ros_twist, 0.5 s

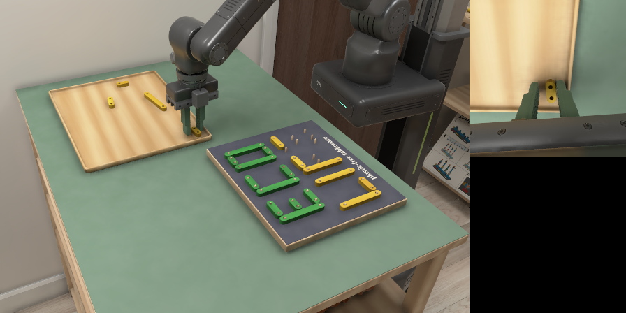R 626 97 22, 0 0 -100, -98 -20 0, 24. Base. Camera 932 1029 654, -33 -74 -59, -92 39 3

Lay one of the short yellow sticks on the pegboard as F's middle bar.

twist: {linear: {x: -0.001, y: -0.001, z: -0.002}, angular: {x: -0.01, y: -0.01, z: 0.02}}
gripper: {position: 0.000}
cmd_vel: {linear: {x: 0.000, y: 0.000}, angular: {z: 0.000}}
